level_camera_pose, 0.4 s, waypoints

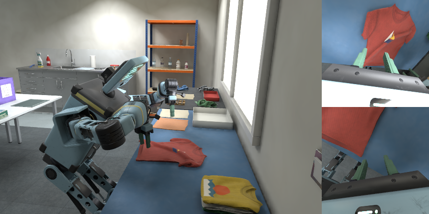R -75 527 1159, 10 99 6, 62 -2 -78, 48. L 83 475 1505, 5 93 -36, 7 -36 -93, 47. Base. Camera 662, 0 27 96, 100 -2 0
R481632540510599506562498422048 L521619626505593464507464407047 B500500500

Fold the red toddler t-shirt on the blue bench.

R478638550506600503540501408047 L536625601516596479502478402047
